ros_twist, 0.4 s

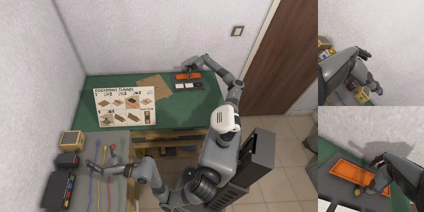R 426 -734 912, 11 5 -99, 38 -92 0, 46, tips 17 4 124, 27 89 125, 6 44 75, -13 40 66. L 559 305 1225, 90 -44 5, -43 -90 -5, 96, tips 17 13 122, 29 -106 123, 6 -107 125, -18 -107 121. Base. Camera 161 502 2026, 26 -56 -79, -92 -40 -2

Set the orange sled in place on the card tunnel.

right_twist: {linear: {x: -0.017, y: -0.016, z: -0.030}, angular: {x: -0.02, y: -0.03, z: -0.04}}
right_gripper: {position: 0.047}
right_thumb: {thumb_x: 0.000, thumb_y: 0.000, thumb_z: 0.000}
right_index: {index_x: 0.000, index_y: 0.000, index_z: 0.000}
right_middle: {middle_x: 0.000, middle_y: 0.000, middle_z: 0.000}
right_ring: {ring_x: 0.000, ring_y: 0.000, ring_z: 0.000}
left_twist: {linear: {x: 0.000, y: 0.000, z: 0.000}, angular: {x: 0.00, y: 0.00, z: 0.00}}
left_gripper: {position: 0.096}
left_thumb: {thumb_x: 0.000, thumb_y: 0.000, thumb_z: 0.000}
left_index: {index_x: 0.000, index_y: 0.000, index_z: 0.000}
left_middle: {middle_x: 0.000, middle_y: 0.000, middle_z: 0.000}
left_ring: {ring_x: 0.000, ring_y: 0.000, ring_z: 0.000}
cmd_vel: {linear: {x: 0.000, y: 0.000}, angular: {z: 0.000}}
